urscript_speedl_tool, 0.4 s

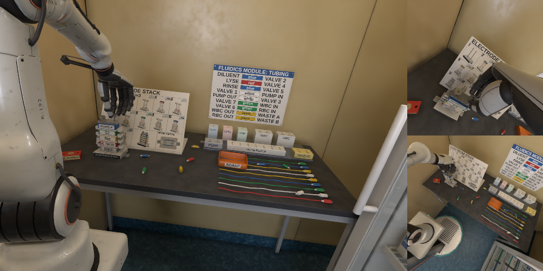R -353 297 875, 0 100 0, 9 0 100, 14, tips 22 47 176, 30 82 178, 5 83 179, -18 77 173, -39 80 155. Base. Camera 500, 3 39 92, 100 -9 0

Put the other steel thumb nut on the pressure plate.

speedl(in_tool([0.000, -0.004, 0.016, 0.00, 0.00, 0.00]), a=5)
rq_move(254)
set_thumb([0.000, 0.000, 0.000])
set_index([0.000, 0.000, 0.000])
set_middle([0.000, 0.000, 0.000])
set_ring([0.000, 0.000, 0.000])
set_little([0.000, 0.000, 0.000])
set_base([0.000, 0.000, 0.000])
